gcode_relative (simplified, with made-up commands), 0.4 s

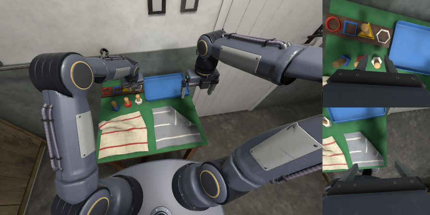R 389 -217 247, 0 0 -100, 0 -100 0, 110. L 595 63 100, 30 4 -95, 15 -99 0, 47. Base. Camera 43 -12 699, 55 -8 -83, -15 -99 0

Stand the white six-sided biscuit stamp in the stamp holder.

T2 G91 G1 X-19.6 Y-12.6 Z-5.2 A0.2 B0.3 C-2.0 S47.3
